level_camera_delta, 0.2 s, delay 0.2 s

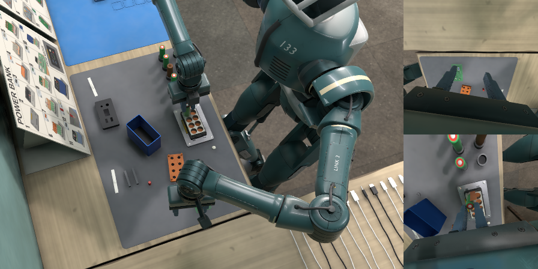R 34 1349 812, 1 100 0, 94 -1 35, 17. L 41 1295 472, 0 100 0, -99 0 -14, 62. Base. Camera 1432, 5 88 47, 100 -6 0

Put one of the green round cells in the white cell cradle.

R500506500500500500492 L500500500
